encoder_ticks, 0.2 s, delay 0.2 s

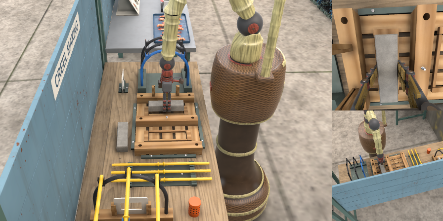R joints -3 28 50 96 4 5 0, 450 25 59, 0 1 -100, 1 100 1, 55. Torso joints 374. Base. Camera 532 1703 1324, -4 -79 -61, -100 4 1
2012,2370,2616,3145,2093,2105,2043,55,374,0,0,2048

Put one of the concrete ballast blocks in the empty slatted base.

2006,2382,2614,3143,2006,2091,2135,46,374,0,0,2048
